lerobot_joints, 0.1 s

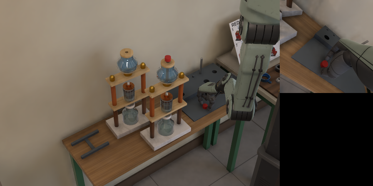R joints 51 1 70 34 -49 -61, 429 -278 27, 0 0 -100, 99 -13 0, 19, tips 20 30 149, 20 82 150, 8 53 90, -13 48 80. Torso joints 790. Base. Camera -410 994 1509, 53 -51 -68, -71 -71 -2
{"j1.pos": 51.4, "j2.pos": 1.4, "j3.pos": 70.3, "j4.pos": 33.8, "j5.pos": -48.5, "j6.pos": -61.3, "grip.pos": 16, "thumb_x.pos": 19.7, "thumb_y.pos": 29.6, "thumb_z.pos": 148.9, "index_x.pos": 20.4, "index_y.pos": 82.4, "index_z.pos": 149.7, "middle_x.pos": 8.0, "middle_y.pos": 52.6, "middle_z.pos": 89.8, "ring_x.pos": -13.3, "ring_y.pos": 48.3, "ring_z.pos": 79.8, "t1.pos": 790.2, "forward.pos": 0.0, "left.pos": 0.0, "turn_left.pos": 0.0}

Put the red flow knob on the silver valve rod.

{"j1.pos": 51.4, "j2.pos": 1.4, "j3.pos": 70.3, "j4.pos": 33.8, "j5.pos": -48.4, "j6.pos": -61.3, "grip.pos": 15, "thumb_x.pos": 19.7, "thumb_y.pos": 32.6, "thumb_z.pos": 148.9, "index_x.pos": 20.2, "index_y.pos": 82.8, "index_z.pos": 149.7, "middle_x.pos": 7.9, "middle_y.pos": 52.6, "middle_z.pos": 89.8, "ring_x.pos": -13.8, "ring_y.pos": 48.3, "ring_z.pos": 80.1, "t1.pos": 790.2, "forward.pos": 0.0, "left.pos": 0.0, "turn_left.pos": 0.0}
